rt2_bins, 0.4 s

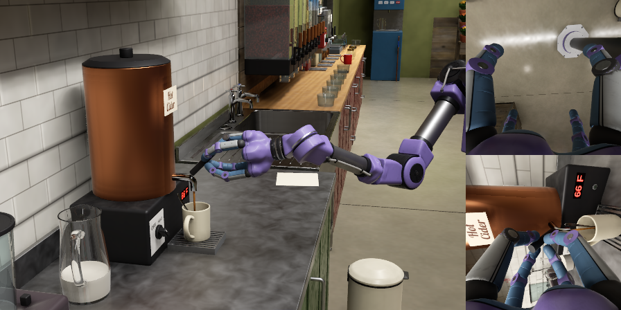R 886 -331 1153, 73 -64 -23, 34 64 -69, 20, tips 0 -24 180, 15 -1 176, -2 15 176, -22 1 179. L 329 364 1341, 0 0 -100, 0 -100 0, 195, tips 0 110 179, 110 0 179, 0 -110 179, -110 0 179. Camera 1519 1080 1603, -43 -86 -27, -89 45 -2

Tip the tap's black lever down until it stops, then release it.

0 128 127 128 128 128 128 173 128 114 128 144 129 129 129 145 129 114 128 128 128 128 128 128 128 128 0 128 128 128 128 128 128 128 128 128 128 128 128
